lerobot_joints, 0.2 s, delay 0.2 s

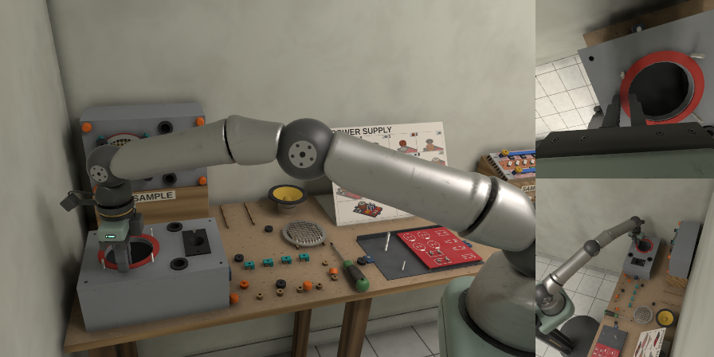R joints -1 71 13 38 -13 73 -15, 762 58 132, 0 0 -100, 40 -92 0, 14. Torso joints 566. Base. Camera 295 597 670, 26 -85 -45, -95 -31 4
{"j1.pos": -0.5, "j2.pos": 70.7, "j3.pos": 12.9, "j4.pos": 37.5, "j5.pos": -12.7, "j6.pos": 72.7, "j7.pos": -14.8, "grip.pos": 12, "t1.pos": 566.4, "forward.pos": 0.0, "left.pos": 0.0, "turn_left.pos": 0.0}

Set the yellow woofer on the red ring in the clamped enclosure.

{"j1.pos": -0.4, "j2.pos": 69.9, "j3.pos": 12.9, "j4.pos": 38.0, "j5.pos": -12.6, "j6.pos": 73.0, "j7.pos": -14.9, "grip.pos": 19, "t1.pos": 566.4, "forward.pos": -0.1, "left.pos": 0.0, "turn_left.pos": 0.0}
